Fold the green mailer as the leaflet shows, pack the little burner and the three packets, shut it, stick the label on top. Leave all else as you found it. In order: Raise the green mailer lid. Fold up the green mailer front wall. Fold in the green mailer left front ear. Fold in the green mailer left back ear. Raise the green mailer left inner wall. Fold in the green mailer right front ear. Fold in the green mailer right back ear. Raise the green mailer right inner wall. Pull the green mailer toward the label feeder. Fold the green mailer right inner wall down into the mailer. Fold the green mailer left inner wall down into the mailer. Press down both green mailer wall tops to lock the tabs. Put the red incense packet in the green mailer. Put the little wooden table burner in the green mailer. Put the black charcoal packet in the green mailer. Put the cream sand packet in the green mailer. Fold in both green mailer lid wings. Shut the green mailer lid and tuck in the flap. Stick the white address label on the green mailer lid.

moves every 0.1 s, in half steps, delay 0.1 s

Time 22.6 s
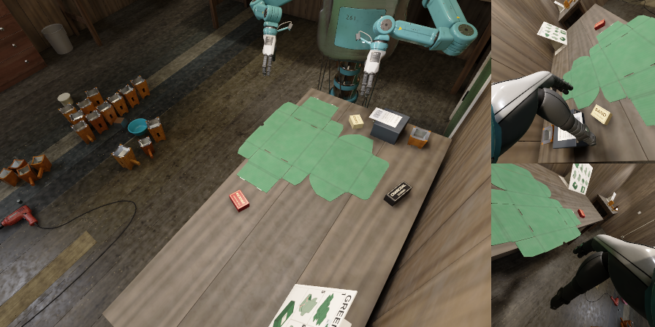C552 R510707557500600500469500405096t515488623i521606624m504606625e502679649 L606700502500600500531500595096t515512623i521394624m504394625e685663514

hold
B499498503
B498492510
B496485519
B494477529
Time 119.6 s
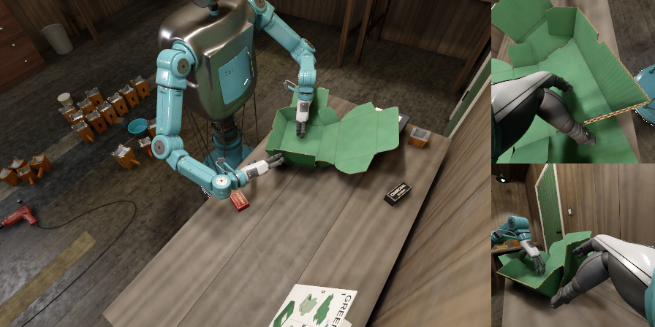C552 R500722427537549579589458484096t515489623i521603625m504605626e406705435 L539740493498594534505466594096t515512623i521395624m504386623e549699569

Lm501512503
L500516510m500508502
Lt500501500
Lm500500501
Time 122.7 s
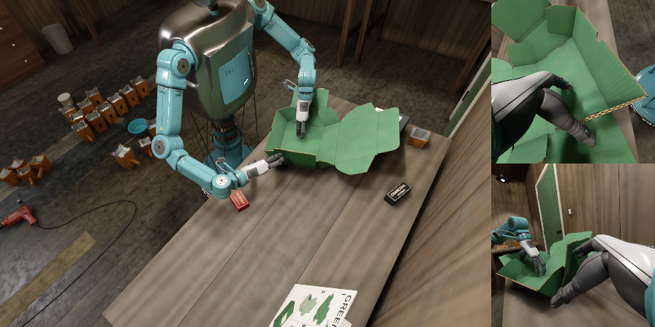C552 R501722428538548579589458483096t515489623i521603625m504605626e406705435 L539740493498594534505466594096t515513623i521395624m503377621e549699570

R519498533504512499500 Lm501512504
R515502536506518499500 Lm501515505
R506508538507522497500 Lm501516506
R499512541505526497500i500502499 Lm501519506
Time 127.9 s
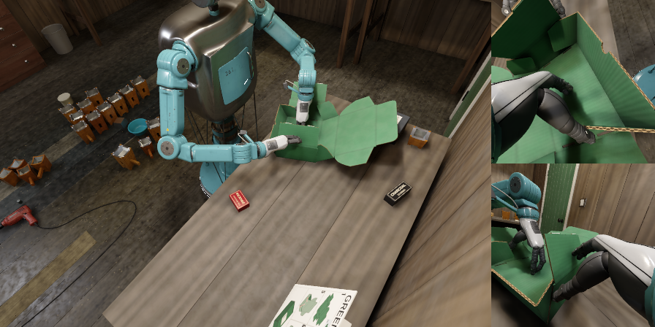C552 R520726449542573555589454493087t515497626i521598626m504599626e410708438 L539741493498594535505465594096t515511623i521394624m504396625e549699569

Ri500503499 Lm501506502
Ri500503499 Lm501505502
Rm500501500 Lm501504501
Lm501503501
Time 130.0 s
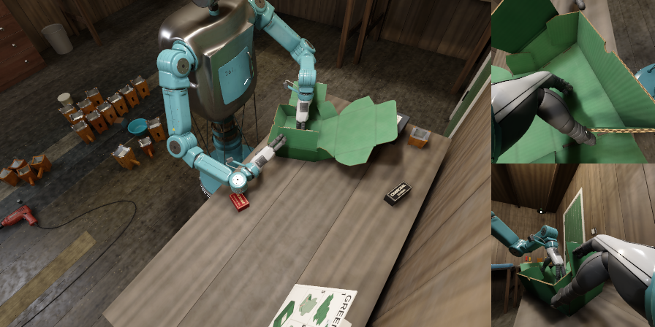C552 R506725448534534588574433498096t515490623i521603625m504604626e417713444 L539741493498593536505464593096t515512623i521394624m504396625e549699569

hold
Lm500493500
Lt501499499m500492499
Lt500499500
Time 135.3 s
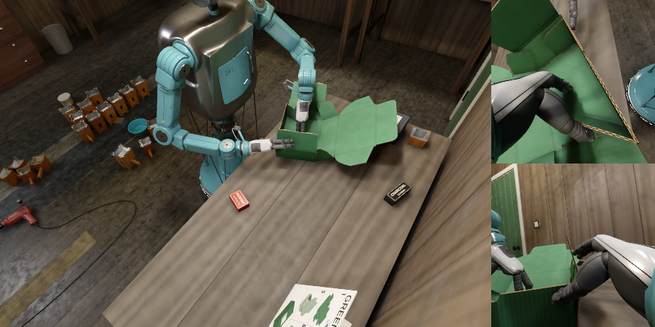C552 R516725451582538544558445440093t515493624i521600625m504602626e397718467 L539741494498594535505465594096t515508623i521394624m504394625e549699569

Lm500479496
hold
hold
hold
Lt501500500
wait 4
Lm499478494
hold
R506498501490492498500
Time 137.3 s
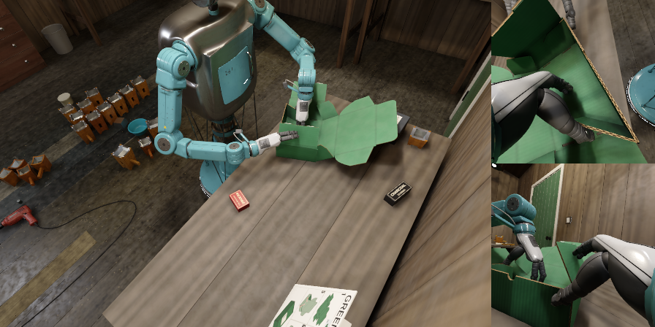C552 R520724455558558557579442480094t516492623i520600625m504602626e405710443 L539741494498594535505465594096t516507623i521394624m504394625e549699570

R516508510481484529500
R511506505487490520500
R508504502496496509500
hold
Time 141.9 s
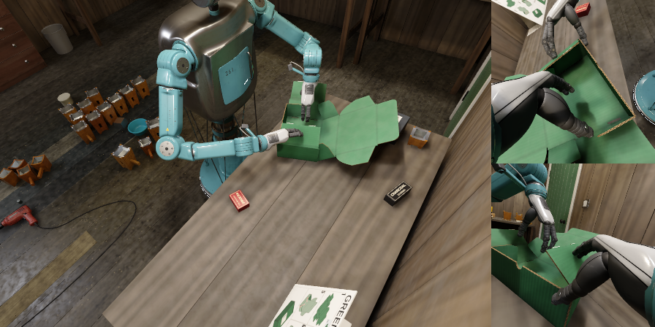C552 R522725457542573555588454494095t516493624i521600625m504604625e410705434 L545721496500597524507476597085t516502625i521404625m504400625e554693574

L545480528470510487500i500512500m500512500
L549492537473512482500i500510500m500512500
L552502544476514480500i500505500m500511500
L554506545476514478500i500505500m500505500
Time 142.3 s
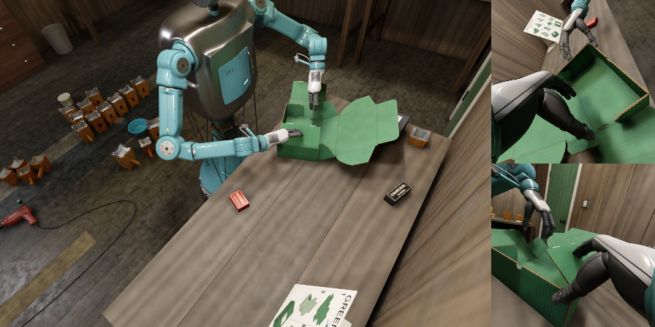C552 R522725457542572555588454494095t516493624i521600625m504604625e410705434 L554716501509600501513498599075t515507624i521418625m504414625e554691591

L556514543477514476500m500505500
L553524538480512479500t500497501i500502500m500501500
L545546520487508487500t500490501i500505499m500503499
L533566499493504494500t500496500i500503500m500504500
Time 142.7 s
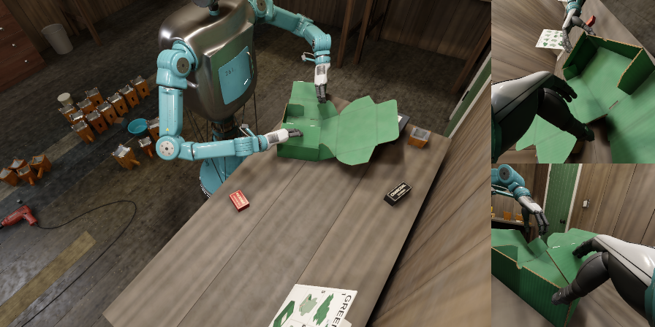C552 R522725457542572555588454494094t516493624i521600625m504604625e410705434 L566719509524595482524512596069t515506625i521423625m504421625e551687609

L521564488498502498500t500493499m500504500
L513544488t500493499i500503501m500506501
L503522488t500491499i500505500m500505500
L497506487t500489500i500507500m500507500
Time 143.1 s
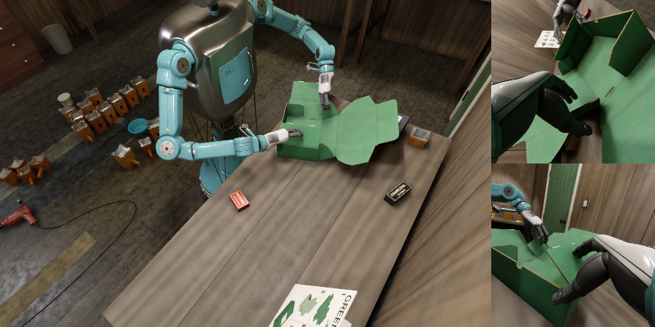C552 R522725457542573555588454494094t516493624i521601625m504604625e410705434 L572730508527594479527514595056t515497625i521426626m504426625e548691609

L493498484t500488500i501506500m500510500
L493496484t500494500i501505500m500505500
L493496484t500495500i500506500m500506500
L495498485t500495500i500506500m500506500
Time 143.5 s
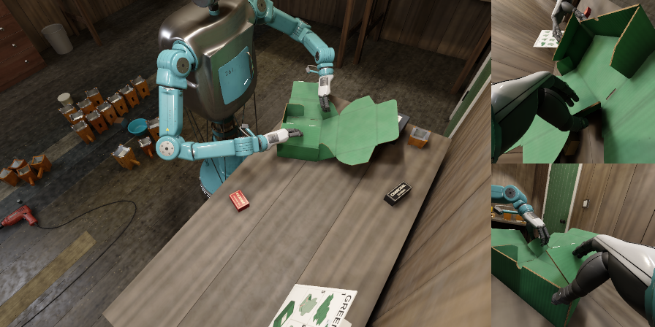C552 R522725457542573555588454494094t516493624i521601625m504604625e410705434 L571730504527594479527514595034t515484624i521434626m504435626e548693605

L496500489t500494500i500506500
L499500496t500494500i500506500m500506500
Lt500493500i500506500m500506500
Lt500493500i500506500m500506500
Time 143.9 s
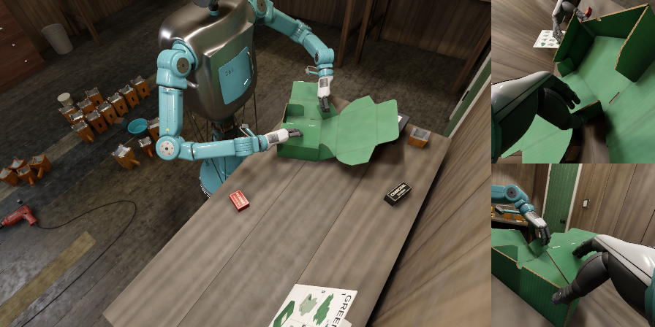C552 R522725457542573555588454494094t516493624i521601625m504604625e410705434 L570730503527594479527514595022t515479625i521442626m504442626e549693604

Lt500493500i500507500m500506500
Lt500493500
Lt500493499m500503499
Lt499493499
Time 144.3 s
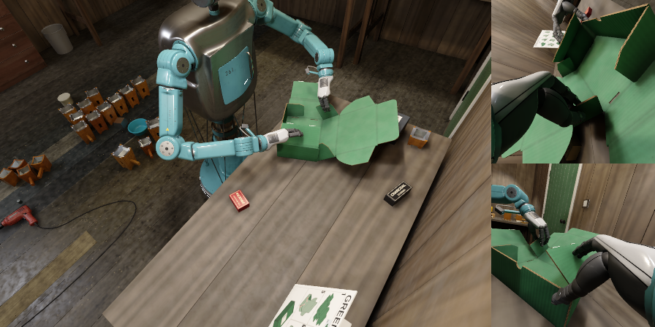C552 R522725457542573555588454494094t516493624i521601625m504604625e410705434 L570730503527594479527514595007t516471625i521448626m504449626e549693604

Lt499493500
hold
Lt500498500i500504499
L494500501t501492497i499509497m500504499
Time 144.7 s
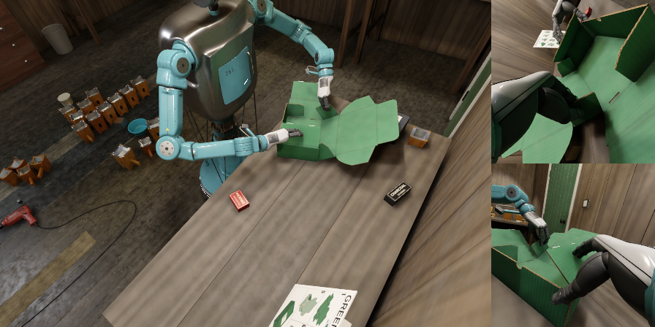C552 R522725457542573555588454494094t516493624i521601625m504605625e410705434 L570730503527594479527514595001t515466625i521449626m504449625e549693604

L480500506t502485494i498513495m501506497
R500502500 L469500510t502481492i498513494m501507496
L465502509t502480493i499513494m501506497
L463506508
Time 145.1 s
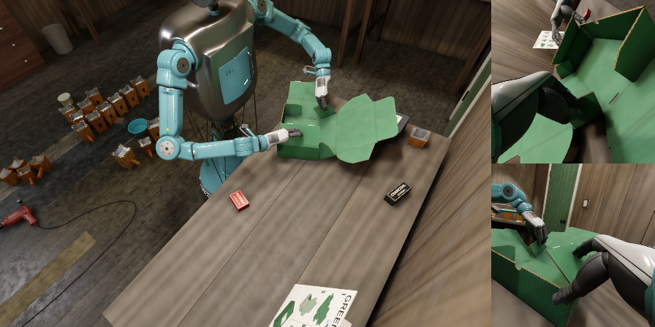C552 R522725457542573555589454494094t516493624i521600625m504604625e410705434 L566730504527594479527513595000t515465624i519452625m505451624e547694606

L465510509i502514494m500505498
L465516509t504481493
L467524509
L467530509
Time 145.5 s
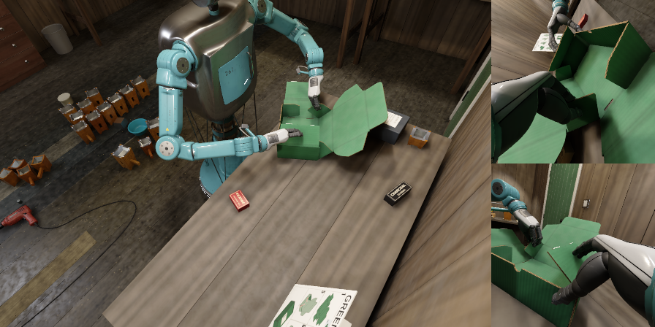C552 R522725457542573555589454494094t515493624i521600625m504604625e410705434 L558731506528594479527514595000t513464624i520451625m505452625e544695609

L472536508
L478534507
L491526504
hold
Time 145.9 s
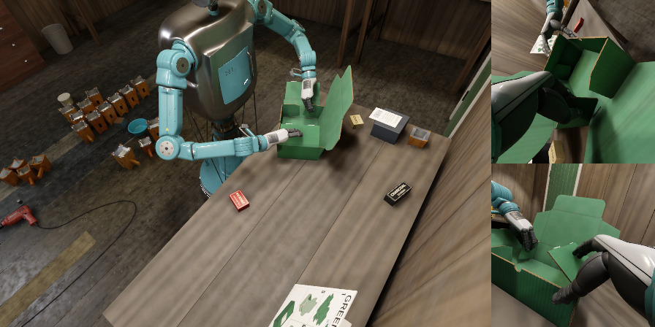C552 R522725457542573555589454494094t515494624i521600625m504604625e410705434 L552735507527594479527514595000t514463623i521451625m505451625e541697611

hold
hold
L502516502
L500520502
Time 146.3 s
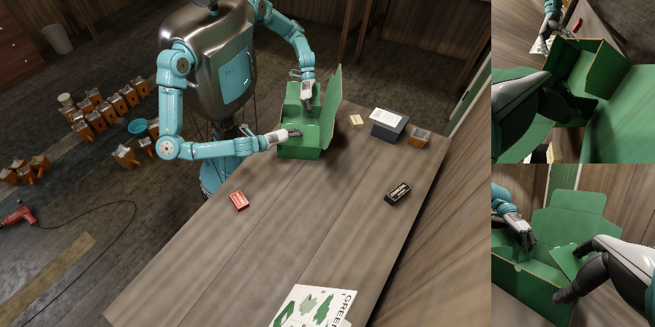C552 R522725457542573555589454494094t515494624i521600625m504604625e410705434 L552736507527594479527514595000t514463624i521451625m505451625e541697611

L500518502
hold
hold
R504506499495486505500t499503501i500498501m500498500
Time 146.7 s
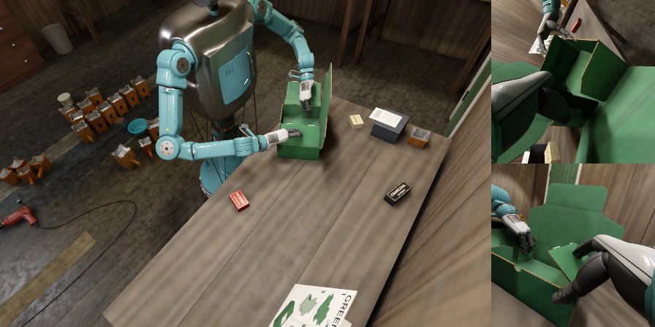C552 R522725457542573555589454494094t516493624i521600625m504604625e410705434 L551737507527594479527514595000t514463623i521451625m505451625e541697611

R508510502490472510500t499509502i500494501m500496500 Lt504483494m500506497
R507512504484468515500t500520503i500487503m500492501
R505512505480474516500t500532501i500481502m500488501
R502512502474478517500t500533499i500481501m500487501
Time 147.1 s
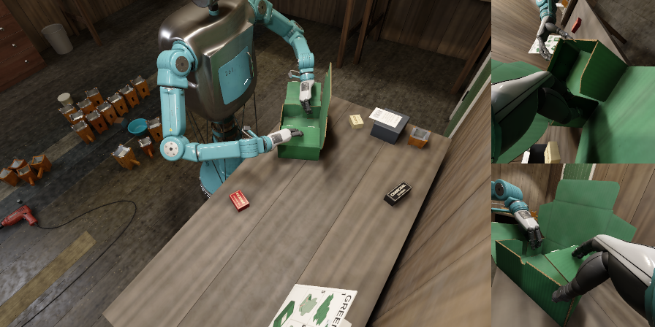C552 R522727457526580554591461513080t517502626i521592627m504602625e418702430 L552737507527594479527514595000t515463624i521451625m504451625e541698611

R499510504470482516500t500526497i500486499m500488500
R493508503468486514500t501519496i500491498m500489500
R487504501469488512500t501523492i500480494m500480498
R484502499475490511500t500509497i500490497m500485499
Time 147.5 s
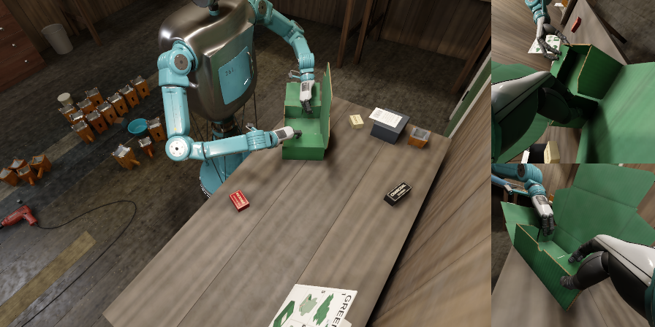C552 R520730457512592538592475532037t517529624i521573626m504590626e423698426 L552738507527594479527514595000t515464624i521451625m504452625e541698611

R486500497480490508500t499494500i500500499m500488499
R489498494480484506500t498474503i500520502m500502500
R490500490480476506500t499484503i500510502m500494501
R496500489481470504500t499486501i500510501m500499501
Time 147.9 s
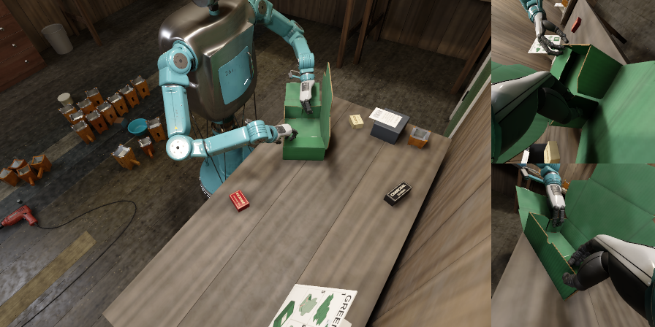C552 R517729456504597523588486544041t516522624i521574625m504581625e425695423 L552738507527594479527514595000t515464624i521451625m504452625e541698611

R501502488483468502500t500496500i500502500m499495500
R506502489484466500500t500491500i500508500m499502499
R511502488486466499500t500498500i500501500m499497499
R516504491488464497500t500494500i500505500m499504500
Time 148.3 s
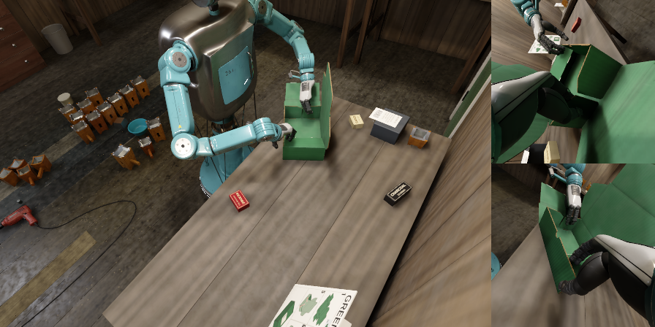C552 R517729454500599511575493566053t515513624i521581626m504581625e433692422 L552738507527594479527514595000t515464624i521451625m504452625e541698611

R520504494491464496500t500498500i500502500m499502500
R523506497493464494500t500492500i500508500m499510500
R524506501495464495500t500498500i500502500m499505500
R525506506497466497500t500494500i500506500m500510500
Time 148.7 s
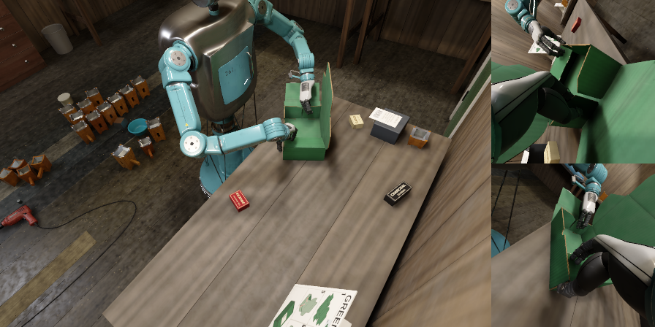C552 R521730452501600505557495582060t515509624i521585626m504584625e439691423 L552738507527594479527514595000t515464624i521451625m504452625e541698611

R523506507496468499500t500497500i500502500
R519506506498472500500t500496500i500503500m500507501
R517506506498476500500t500501500i500499500m500498501
R517506506498476500500t500506500i500498500m500497500
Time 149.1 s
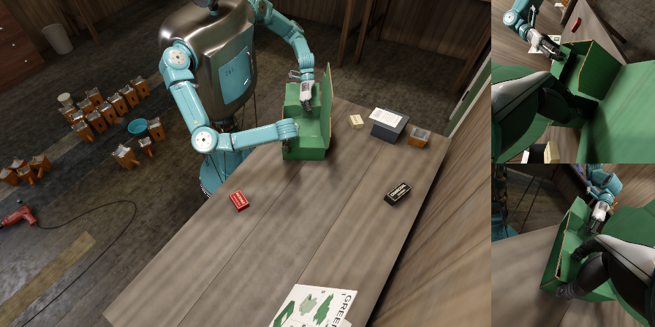C552 R526731453501600504534496594073t515504625i521589626m504594625e451689426 L552738507527594479527514595000t515464624i521451625m504452625e541698611

R515506505500478500500t501516500i500491500m500493500
R511502505500486500500t501526497i500485499m500491499
R505502503t501518499i500491500m500494500
Rt499510499i500496500m500496500
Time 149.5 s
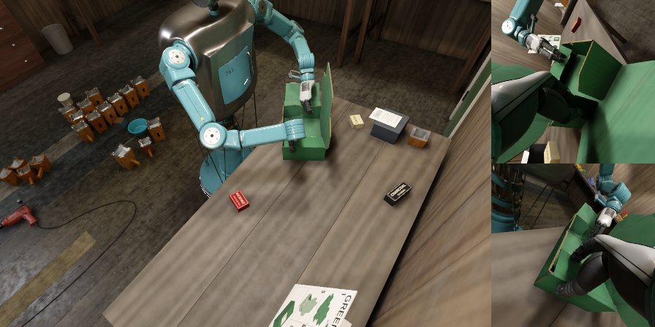C552 R528731454501600504522496597059t516511625i521582626m504588625e456688428 L552738507527594479527514595000t515464624i521451625m504452624e541698611

Rt499503500i500501500
Rt499502500i500502500m501500500
R503504505496498501500t499500500i500503500m500501500
R505508505489496502500t499499500i500502500m500499500
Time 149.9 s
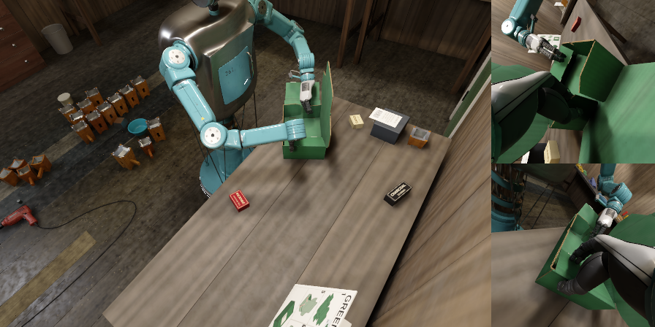C552 R528732454501600503521497598054t517513625i521581626m504584625e456687428 L552738507527594479526513596000t515464624i521451625m504453624e541697611

R503510505487496503500t498498500
R503510503489498504500t499500500i500498500m500498501
R502512500489500504500t499504500m500500501
R500512498489500502500t500514498i500492499m500497500
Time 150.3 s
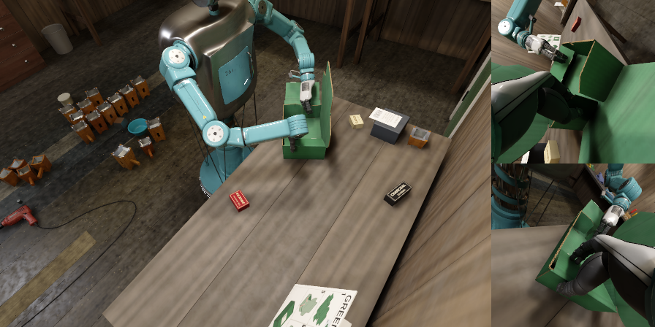C552 R529733455499600495518505598056t516511625i521581626m504583625e459687429 L552738507527594479526513596000t515464624i521451625m504453624e541697611

R499510496489500502500t501525496i500486498m500493499
R499510496489502502500t502529494i500483497m500491498 Lm500503498
R500510498491502502500m500492498
R500510502493500503500t502529492i499484496m500490498
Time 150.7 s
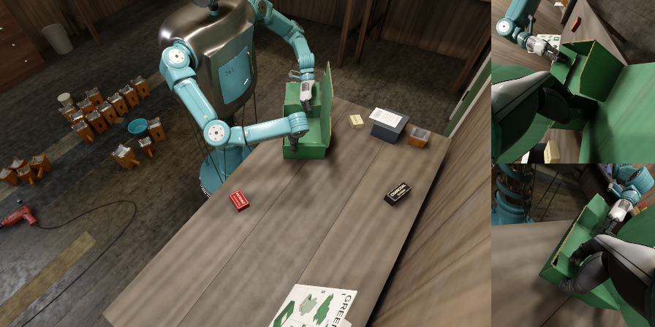C552 R529735453498599487519513597036t516522624i521570624m504576624e459686429 L552738507527594479526513596000t515464624i521451625m504453624e541697611

R499512504496500501500i499487497m500492499
R499512504498502502500
R502512502498502500500t501518495i500494499m500498501
R502512502t501514496i500497499m500501501
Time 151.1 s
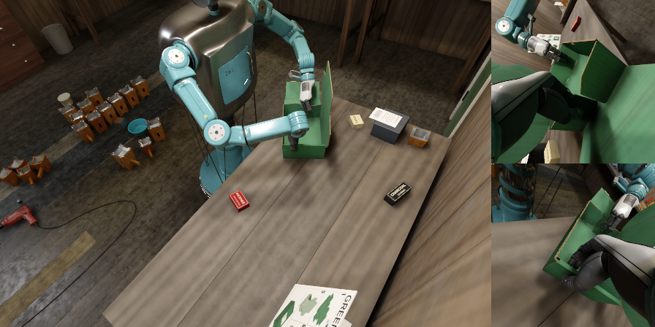C552 R528736451497599483519517597020t516530622i520562623m504567622e459686429 L552738507527594480526513596000t515465624i521451625m504453624e541697611

R500512502500500500500t500511497i500498500
R500512500t501518495i500492498m500496499 Lt503481493m500502499
R500512500502502500500t501521493i500489497m500494499
R498512498t502523492i500488497m500494499
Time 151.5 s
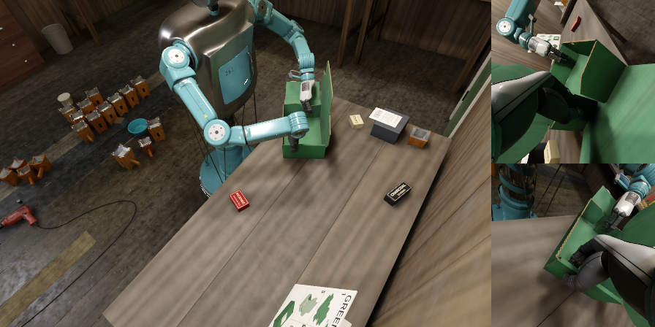C552 R528736451497598483519517597018t516531622i521562623m504566623e459686429 L552738508527594480526513596000t515464624i521451625m504453624e541697611

R497514495502502500500t502525491i499487496m500495499
R497516493502502500500t502526490i499486495m500493498
R498518491i499485495m500492498
hold
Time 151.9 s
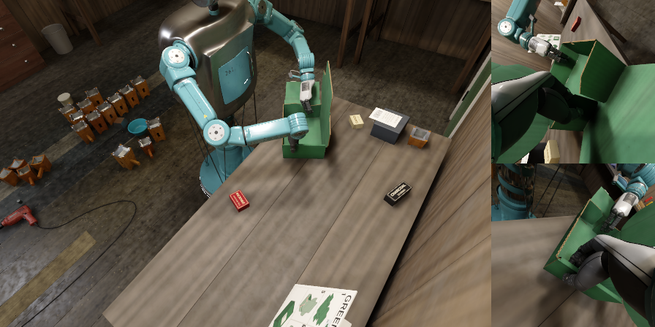C552 R528736451497599485520515597017t516532623i521562623m504566624e459686429 L552738508527594479526513596000t515464624i521451625m504453624e541697611

R498520491498502502500
R498520489496500501500
R498522489495500503500
R497522487495500503500
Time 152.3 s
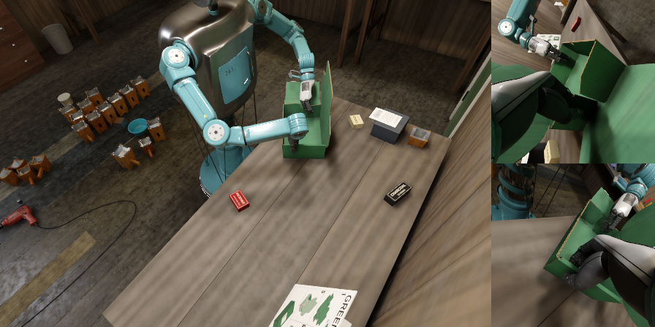C552 R528736451498599484519516597017t516532622i521562623m504566624e459686429 L552738508528594479526513596000t515464624i521451625m504453624e541697611

R497524487
R497524485493500503500 Lm501501500
hold
hold
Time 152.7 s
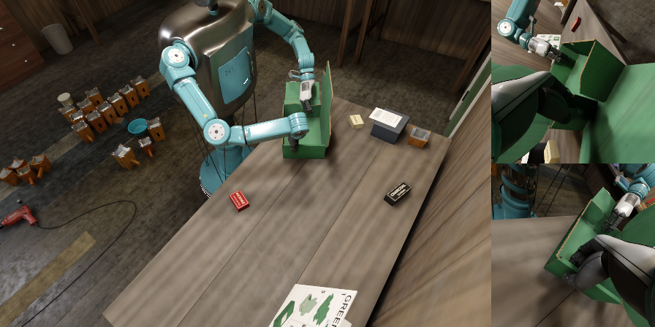C552 R528736451498599483517517597017t516532623i521562624m504566624e459686429 L552738508527594479526513596000t515464624i521451625m504452625e541697611

Lt502482493m500503498
R497524487498504502500
R495524485506504501500
R495522485515502499500
R495520485519502498500
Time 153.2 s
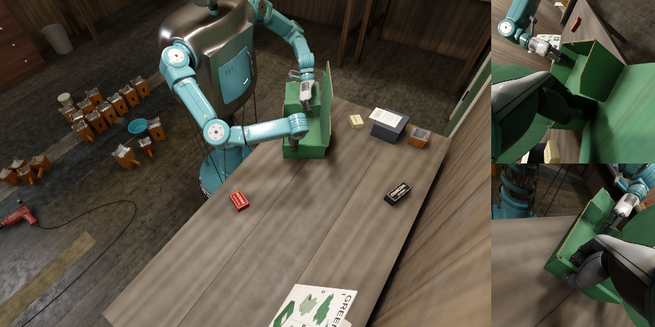C552 R528736450498599487518513598016t516533622i521563624m504566624e458686428 L552738508527594479526513596000t515464624i521451625m504453624e541698611

R495518485521502498500 Lm500502500
R497516487521502498500
R496514489519502498500
R496514491513502499500
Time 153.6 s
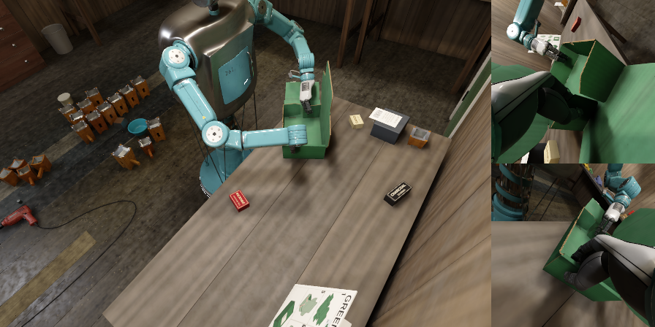C552 R528736449501600504518496598014t516536621i521564624m504567625e457688429 L552738508527594479526513596000t515464624i521451625m504453625e541698611

R497514493t503520492i499481493m501491496
hold
hold
R498512498496502501500
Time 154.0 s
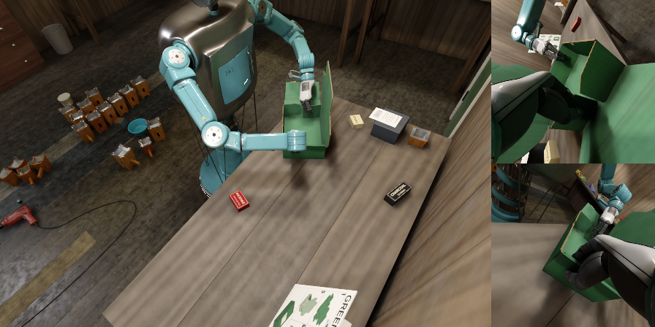C552 R528736449501600508519492598014t515537621i520565625m504567625e457688429 L552738508527594479526513596000t515464624i521451625m504453625e541697611

R498512500491502502500
R500512502491502502500
R499510504491500502500e499496496
R499510504491500502500
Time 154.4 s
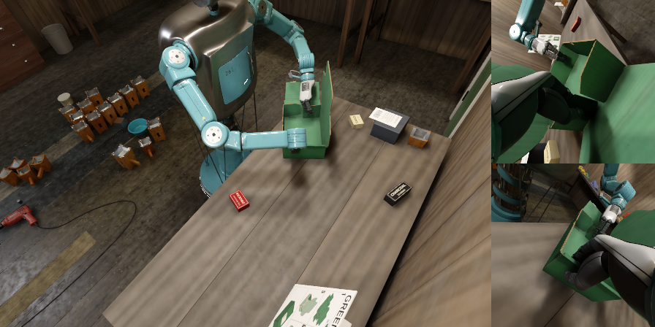C552 R528736449501600503519497598014t515536621i520564624m504567624e457687428 L552738508527594479526513596000t515464624i521451625m504453625e541698611

R501510504491502502500t503519493i501482494m500492497
R501510506493502503500t503517494i501485495m500494498
R501508506493502503500t502512496i500489497m500496499
R498508508491500502500t500505498i499497499m500499499
